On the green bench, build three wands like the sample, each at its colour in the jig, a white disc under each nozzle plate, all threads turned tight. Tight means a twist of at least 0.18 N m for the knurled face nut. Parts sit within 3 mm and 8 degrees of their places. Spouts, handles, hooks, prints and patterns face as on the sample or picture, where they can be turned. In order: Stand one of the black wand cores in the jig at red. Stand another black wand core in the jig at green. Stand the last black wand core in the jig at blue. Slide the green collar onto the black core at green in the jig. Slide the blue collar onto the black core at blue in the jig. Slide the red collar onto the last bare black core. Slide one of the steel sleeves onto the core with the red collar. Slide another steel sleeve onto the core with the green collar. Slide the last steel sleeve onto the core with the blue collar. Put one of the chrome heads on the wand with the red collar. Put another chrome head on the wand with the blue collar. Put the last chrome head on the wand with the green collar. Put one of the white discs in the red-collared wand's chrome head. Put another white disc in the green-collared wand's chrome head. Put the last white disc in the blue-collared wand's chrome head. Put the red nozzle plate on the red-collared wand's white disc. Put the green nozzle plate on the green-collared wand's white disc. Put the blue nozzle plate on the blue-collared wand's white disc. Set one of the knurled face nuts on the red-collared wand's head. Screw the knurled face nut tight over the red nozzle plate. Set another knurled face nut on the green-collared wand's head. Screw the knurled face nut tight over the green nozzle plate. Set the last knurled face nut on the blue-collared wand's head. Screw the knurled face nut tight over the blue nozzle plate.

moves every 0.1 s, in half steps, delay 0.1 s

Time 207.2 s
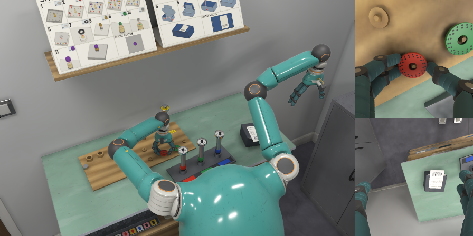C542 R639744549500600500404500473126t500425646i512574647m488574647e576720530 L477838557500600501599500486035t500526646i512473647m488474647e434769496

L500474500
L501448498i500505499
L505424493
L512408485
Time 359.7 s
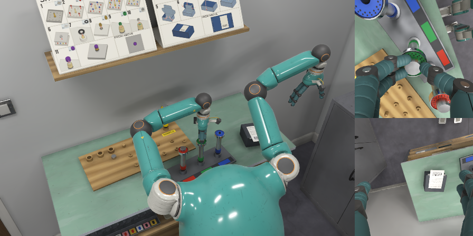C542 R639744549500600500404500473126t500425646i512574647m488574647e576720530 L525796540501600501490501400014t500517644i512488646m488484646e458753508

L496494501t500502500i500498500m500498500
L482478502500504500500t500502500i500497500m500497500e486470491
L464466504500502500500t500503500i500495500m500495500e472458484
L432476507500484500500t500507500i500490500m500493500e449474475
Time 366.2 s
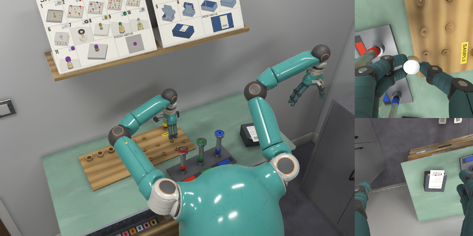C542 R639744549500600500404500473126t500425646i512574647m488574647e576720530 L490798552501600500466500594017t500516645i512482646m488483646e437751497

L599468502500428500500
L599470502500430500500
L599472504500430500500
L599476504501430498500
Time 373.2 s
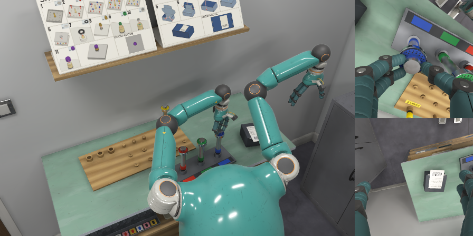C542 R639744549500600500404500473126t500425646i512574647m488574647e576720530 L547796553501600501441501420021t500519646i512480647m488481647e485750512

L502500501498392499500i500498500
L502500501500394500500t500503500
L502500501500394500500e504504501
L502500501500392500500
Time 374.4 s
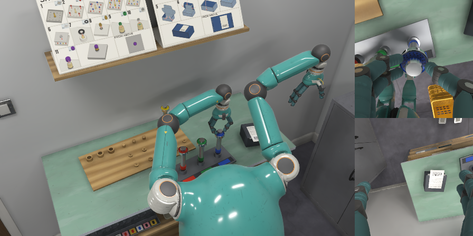C542 R639744549500600500404500473126t500425646i512574647m488574647e576720530 L548796554500600500598499518032t500525646i512476647m488477647e486748512

L497500501500394500500
L498500499500392500500
L498500499499392497500
L498500499499392497500
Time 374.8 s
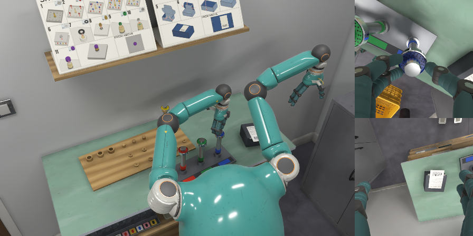C542 R639744549500600500404500473126t500425646i512574647m488574647e576720530 L547796554500600501547499588032t500525646i512476647m488477647e486747512

L498500499498392499500
L498500499500392500500
L498500499500392500500
L499500497498394499500
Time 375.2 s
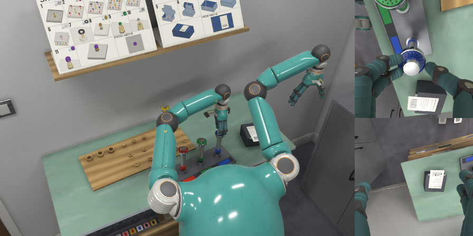C542 R639744549500600500404500473126t500425646i512574647m488574647e576720530 L547796554501600501468500595032t500525646i512476647m488477647e485746512

L501498498498394499500e500500500
L501500498500392500500
L501500498500392500500
L501498498498392499500
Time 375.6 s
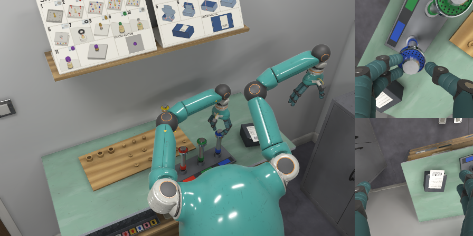C542 R639744549500600500404500473126t500425646i512574647m488574647e576720530 L547795554501600501415500552032t500525646i512476647m488477647e485746512

L501500498498400499500
L500502500500438500500
L500500500500478500500
hold
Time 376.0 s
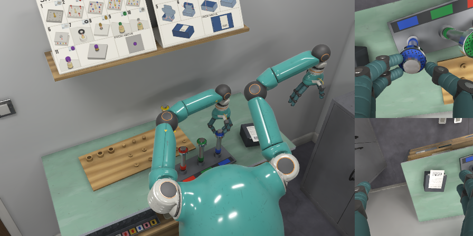C542 R639744549500600500404500473126t500425646i512574647m488574647e576720530 L547795553501600500402501481032t500525646i512476647m488477647e485744511

hold
L498500499500502500500t500495500i500504500m500504500
L498500499500508500500i500505500m500505500
L500500500500526500500t500494500i500505500m500505500
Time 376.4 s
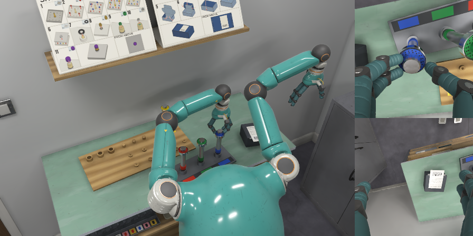C542 R639744549500600500404500473126t500425646i512574647m488574647e576720530 L547795553501600500403501477030t500524646i512477647m488477647e485744511

L499500502500548500500t500494500i500505500m500505500
L499500502500574500500t500495500i500505500m500505500
L499500502500594500500t500499500i500501500m500501500
L502502501502604501500t500494497i500504498m500503498
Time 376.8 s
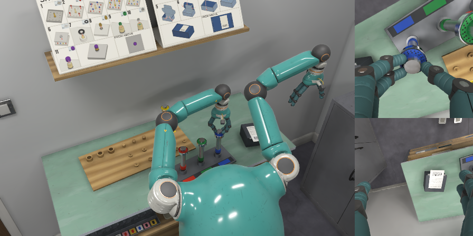C542 R639744549500600500404500473126t500425646i512574647m488574647e576720530 L546795554501600500401501512020t500518646i512481647m488482647e485745512

L501502503502606501500t500489495i500508497m500507497
L501500503500606500500t500486494i500511496m500510496
L502500501500604500500
L502500501502606501500
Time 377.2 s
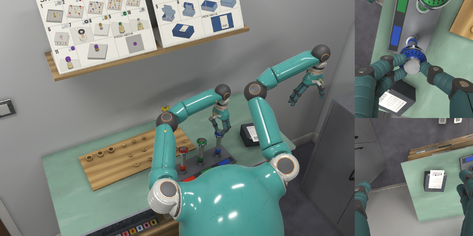C542 R639744549500600500404500473126t500425646i512574647m488574647e576720530 L547795554501600501430500572018t500517645i512482647m488483646e485746512

L502500501502606501500
L502500501502606501500t500488496
L502500501500606500500
L502500501500606500500
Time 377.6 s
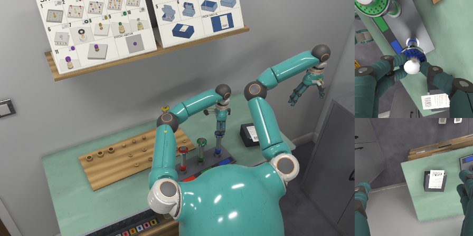C542 R639744549500600500404500473126t500425646i512574647m488574647e576720530 L547796554501600501502499600017t500517645i512482647m488483646e485747512

L503500499502606501500
L501500498502604501500
L501500498499604502500
L501500498499606502500
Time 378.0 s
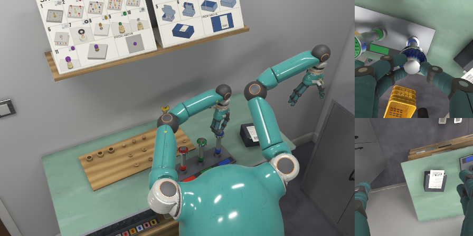C542 R639744549500600500404500473126t500425646i512574647m488574647e576720530 L548795554501600501573499569017t500517645i512482647m488483646e486748512

L501500498502606501500
L501500498500606500500
L501500498500606500500
L501500498500606500500
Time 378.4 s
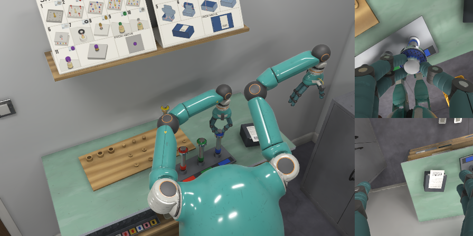C542 R639744549500600500404500473126t500425646i512574647m488574647e576720530 L548795554501600500599500487017t500516645i512482647m488483646e486749512

L498500499502606501500
L498500499502608501500
L498500499500606500500
L499500497500606500500
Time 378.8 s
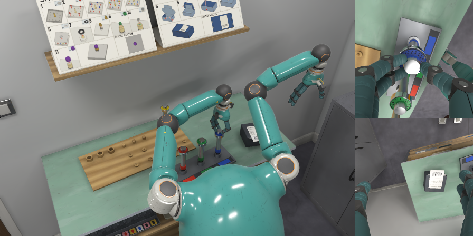C542 R639744549500600500404500473126t500425646i512574647m488574647e576720530 L548796553501600501560500420017t500516645i512482647m488483646e486749512

L499500497502606501500
L498500499502604501500
L497500501500606500500
L497500501500606500500
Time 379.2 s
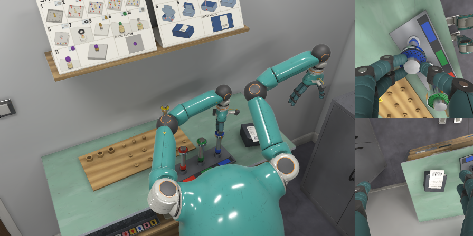C542 R639744549500600500404500473126t500425646i512574647m488574647e576720530 L547796553501600501485501401017t500516645i512482647m488483646e485750512

L500500500502600501500
L500500500502560501500
L500500500500522500500
hold
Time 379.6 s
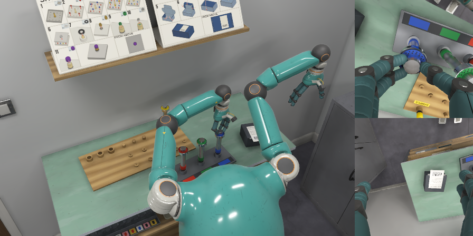C542 R639744549500600500404500473126t500425646i512574647m488574647e576720530 L547796553501600501428501430017t500516645i512482647m488483646e485750512

hold
L500500500500496500500t500491497i500508497m500507498
L500500500500492500500t500497499i500503499m500502499
L500500500500474500500t500501500i500499500m500499500
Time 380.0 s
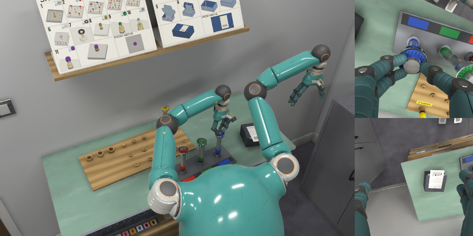C542 R639744549500600500404500473126t500425646i512574647m488574647e576720530 L547796553501600500428501431017t500516645i512482647m488483646e485750512

L500500500500452500500t500502500i500498500m500498500
L502500501500428500500t500503500i500497500m500497500
L502500501500406500500t500504500i500496500m500496500
L503500499500396500500t500505500i500496500
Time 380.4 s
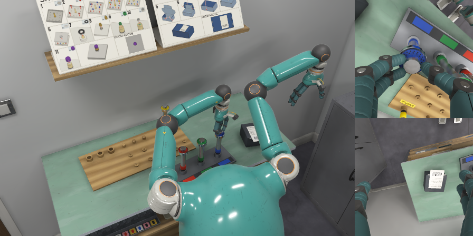C542 R639744549500600500404500473126t500425646i512574647m488574647e576720530 L547796553500600501455501411022t500519645i512480647m488480646e485750512

L502500501500394500500t500504500i500498500
L502500501499394497500
L502500501499394497500e502506501
L501502503500396500500
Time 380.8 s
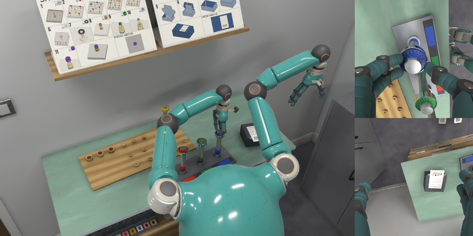C542 R639744549500600500404500473126t500425646i512574647m488574647e576720530 L548796553501600500531500405030t500524646i512476647m488477647e485749512

L501502503500396500500
L502500501500394500500
L499498502500394500500
L499500502498396499500
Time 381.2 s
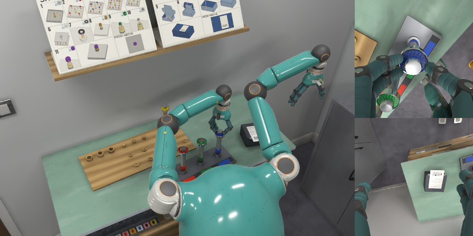C542 R639744549500600499404500473126t500425646i512574647m488574647e576720530 L548796554501600501589500455030t500524646i512476647m488477647e486749512

L499500502498396499500
L499500502500394500500
L499500502500394500500
L497500501500396500500
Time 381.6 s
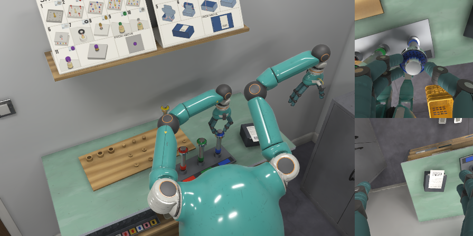C542 R639744549500600500404500473126t500425646i512574647m488574647e576720530 L548796554501600500595499532030t500524646i512476647m488477647e486749512

L497500501500394500500
L497500501500392500500
L497500501498394499500
L498500499498394499500
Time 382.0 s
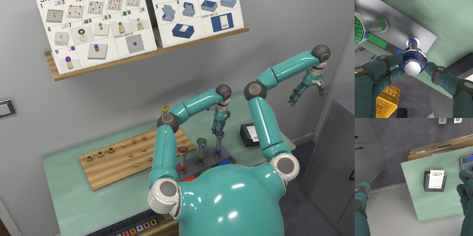C542 R639744549500600500404500473126t500425646i512574647m488574647e576720530 L547796554500600501553499585030t500524646i512476647m488477647e486748512

L498500499500396500500
L498500499500396500500
L498500499500394500500
L499500497500394500500
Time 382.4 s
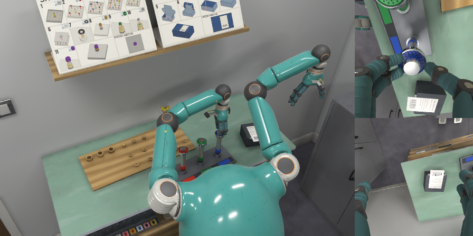C542 R639744549500600500404500473126t500425646i512574647m488574647e576720530 L547796554500600501477500597030t500524646i512476647m488477647e485746512

L499500497500396500500
L499500497499394497500
L501500498499394497500e497502501
L501500498500396500500
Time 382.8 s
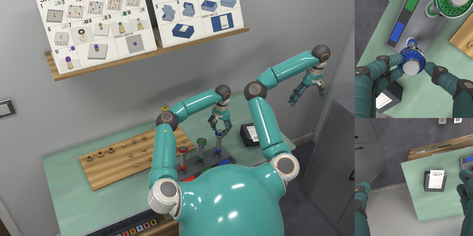C542 R639744549500600500404500473126t500425646i512574647m488574647e576720530 L547796554500600501414500552030t500524646i512476647m488477647e485745512

L501500498500402500500
L501498498500438500500
L500500500
hold
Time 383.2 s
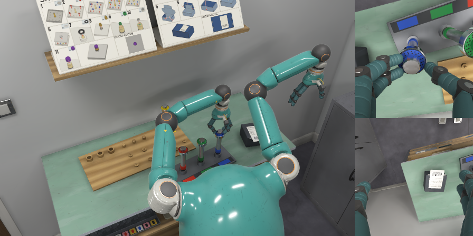C542 R639744549500600500404500473126t500425646i512574647m488574647e576720530 L547796553501600501402501479030t500524646i512476647m488477647e484745511

hold
L500500500500502500500t500495500i500505500m500505500
L500500500500508500500
L500500500500526500500t500495500i500505500m500505500
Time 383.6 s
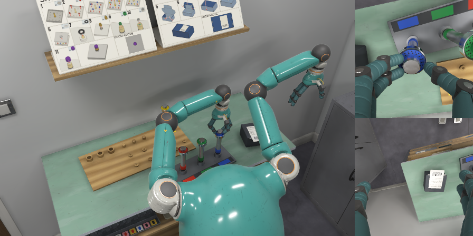C542 R639744549500600500404500473126t500425646i512574647m488574647e576720530 L547796553500600501402501479026t500522646i512478647m488479647e485745511

L500500500500546500500t500495500i500506500m500505500
L499500502500572500500t500497500i500506500m500505500
L499500502500594500500t500497499i500503499m500502499
L499500502500604500500t500492497i500505498m500505498
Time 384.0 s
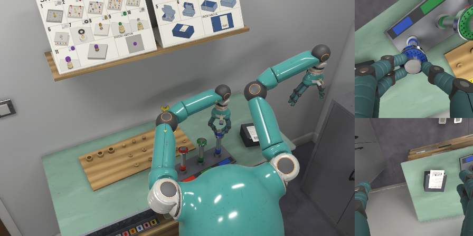C542 R639744549500600500404500473126t500425646i512574647m488574647e576720530 L547796554501600501402501521019t500519646i512482648m488483647e485745512

L501500503502606501500t500487495i500509496m500508497
L501500503502606501500t500487495
L502500501500606500500t500487495i500511496m500510497
L502500501500606500500
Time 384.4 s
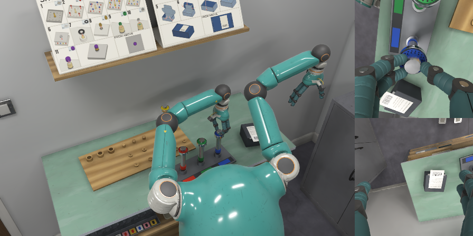C542 R639744549500600500404500473126t500425646i512574647m488574647e576720530 L547796554501600501446500584017t500517645i512482647m488483646e485746512

L502500501502606501500
L502500501502606501500t500487495
L502500501500606500500
L502500501500606500500
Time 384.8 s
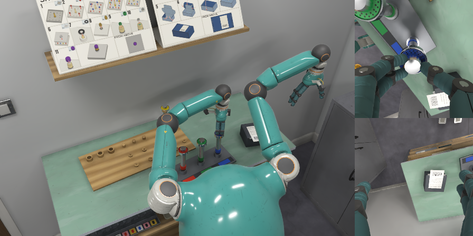C542 R639744549500600500404500473126t500425646i512574647m488574647e576720530 L547796554501600501512499599017t500517645i512483647m488484646e485748512

L502500501502606501500
L501500498502604501500
L501500498502606501500
L501500498502606501500
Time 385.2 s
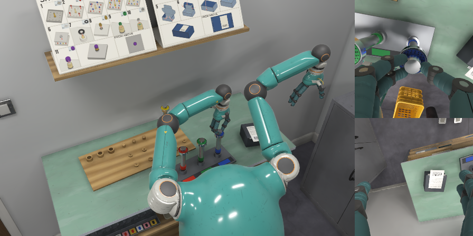C542 R639744549500600500404500473126t500425646i512574647m488574647e576720530 L548796554501600501585499553017t500517645i512483647m488484646e486748512

L501500498500606500500
L501500498499606502500
L501500498502604501500
L501500498502606501500
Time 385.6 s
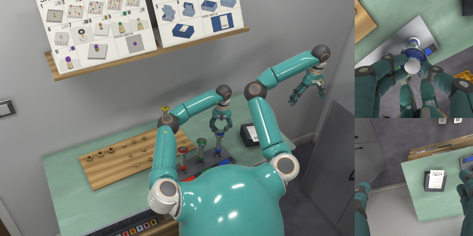C542 R639744549500600500404500473126t500425646i512574647m488574647e576720530 L548796554501600500599499487017t500517645i512483647m488484646e486749512

L498500499500606500500
L499500497500606500500
L499500497500606500500
L498500499502606501500
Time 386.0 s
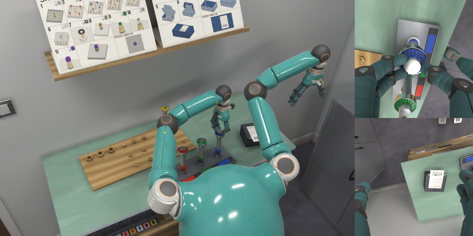C542 R639744549500600500404500473126t500425646i512574647m488574647e576720530 L548796553501600500552500415017t500517645i512483647m488484647e485750512

L500500500502606501500
L500500500500606500500
L498500499500606500500
L498500499502606501500
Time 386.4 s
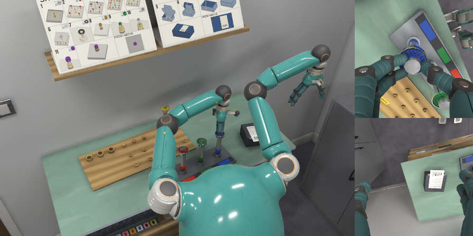C542 R639744549500600500404500473126t500425646i512574647m488574647e576720530 L547796553501600500475500403017t500517645i512483647m488484647e485750512

L497500501502596501500
L499500502500562500500
L500500500500524500500
hold
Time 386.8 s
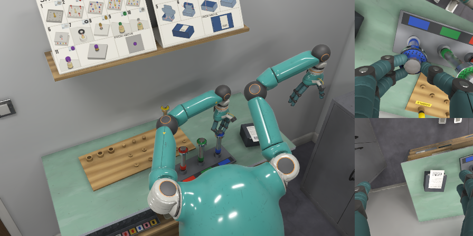C542 R639744549500600500404500473126t500425646i512574647m488574647e576720530 L547796553501600501427501432017t500517645i512483647m488484647e485750512

hold
L500500500500496500500t500490496i500509497m500507497
L500500500500492500500t500497499i500503499m500502499
L500500500500474500500t500501500i500499500m500499500
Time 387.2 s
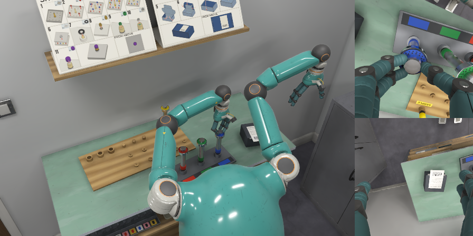C542 R639744549500600500404500473126t500425646i512574647m488574647e576720530 L547796553501600501427501431017t500517645i512483647m488484647e485750512

L500500500500454500500t500502500i500498500m500498500
L500500500500428500500t500503500i500497500m500497500
L502500501498406499500t500504500i500496500m500496500
L502500501498396499500t500505500i500495500m500495500
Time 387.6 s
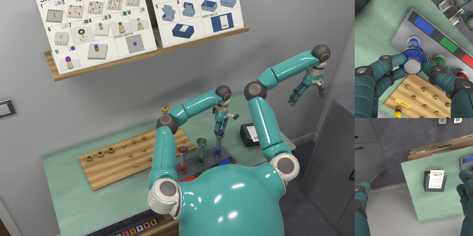C542 R639744549500600500404500473126t500425646i512574647m488574647e576720530 L547796553501600501454501411022t500520646i512480647m488481647e485750512

L502500501500392500500i500497500e504504501
L502500501500394500500t500502500m500498500
L502500501498396499500
L502498501500394500500
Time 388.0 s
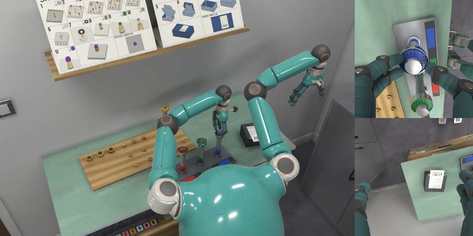C542 R639744549500600500404500473126t500425646i512574647m488574647e576720530 L547796553501600500530500405031t500525646i512476647m488477647e486750512

L502500501500394500500
L502502501500394500500
L499502502500394500500
L499500502500396500500
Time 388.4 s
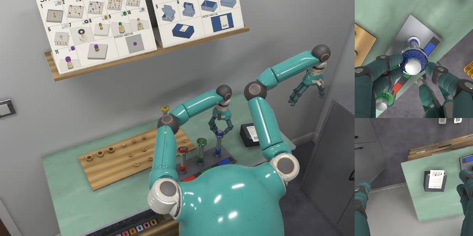C542 R639744549500600500404500473126t500425646i512574647m488574647e576720530 L548796553500600500593500464031t500525646i512476647m488477647e486750512

L499498504501394498500
L499500502501394498500
L499500502498394499500
L499500502498394499500
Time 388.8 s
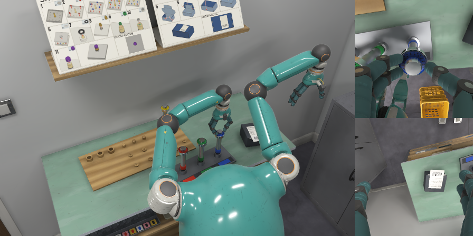C542 R639744549500600500404500473126t500425646i512574647m488574647e576720530 L548796554501600501591499541031t500525646i512476647m488477647e486749512

L497500501500396500500
L497500501500394500500
L498500499498394499500
L498500499498394499500
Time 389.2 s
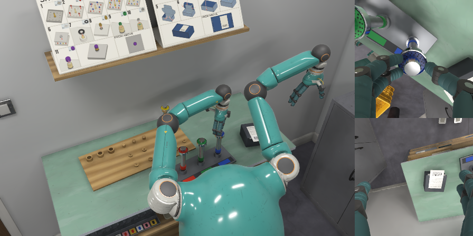C542 R639744549500600500404500473126t500425646i512574647m488574647e576720530 L547796554501600501535499594031t500525646i512476647m488477647e486748512

L498500499500394500500
L498500499500394500500
L498500499500394500500
L498500499498394499500e498500499
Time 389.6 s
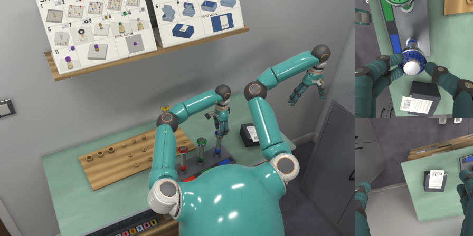C542 R639744549500600500404500473126t500425646i512574647m488574647e576720530 L547796554501600501467500595031t500525646i512476647m488477647e485747512

L499500497498394499500
L499500497500394500500
L499500497500394500500
L501500498500394500500
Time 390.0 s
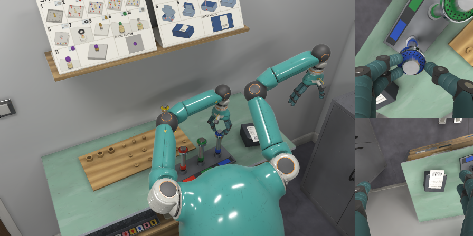C542 R639744549500600500404500473126t500425646i512574647m488574647e576720530 L547796554500600501410500543031t500525646i512476647m488477647e485746512

L501500498500400500500
L501500498501438498500
L500500500
hold
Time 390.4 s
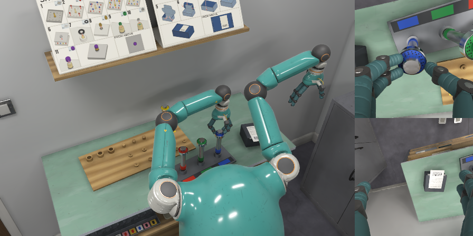C542 R639744549500600500404500473126t500425646i512574647m488574647e576720530 L547796553501600501403501478031t500525646i512476647m488477647e484744511

hold
L500500500498502499500t500495500i500505500m500504500
L500500500500508500500i500506500m500505500
L500500500500526500500t500495500i500506500m500505500
